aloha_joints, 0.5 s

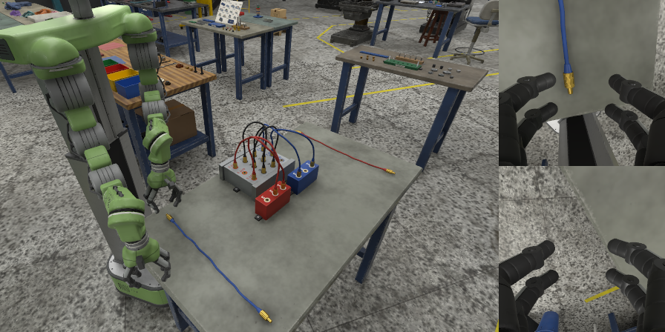R joints 36 13 37 66 62 -150 -9, 477 -488 90, 3 -1 -100, 82 58 1, 54, tips 18 -35 146, 18 35 146, -18 35 146, -18 -35 146. L joints -54 -3 74 34 47 -119 152, 358 -223 94, -1 -17 -99, -55 -82 15, 54, tips 19 35 146, 18 -35 146, -18 -35 146, -18 35 147. Torso joints 763. Base. Camera 908 -848 852, -26 75 -60, 95 32 -1
[-0.935, -0.050, 1.284, 0.594, 0.814, -2.082, 2.645, 0.43, 0.019, 0.035, 0.146, 0.018, -0.035, 0.146, -0.018, -0.035, 0.146, -0.018, 0.035, 0.147, 0.633, 0.231, 0.637, 1.146, 1.087, -2.621, -0.164, 0.43, 0.018, -0.035, 0.146, 0.018, 0.035, 0.146, -0.018, 0.035, 0.146, -0.018, -0.035, 0.146, 0.763, 0.000, 0.000, 0.000]

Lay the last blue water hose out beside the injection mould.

[-0.944, 0.240, 1.121, 0.358, 0.754, -2.149, 2.776, 0.43, 0.019, 0.036, 0.146, 0.018, -0.035, 0.146, -0.018, -0.035, 0.146, -0.018, 0.036, 0.147, 0.621, 0.240, 0.658, 1.119, 1.097, -2.643, -0.137, 0.43, 0.018, -0.036, 0.146, 0.018, 0.035, 0.146, -0.018, 0.035, 0.146, -0.018, -0.035, 0.146, 0.763, 0.000, 0.000, 0.000]
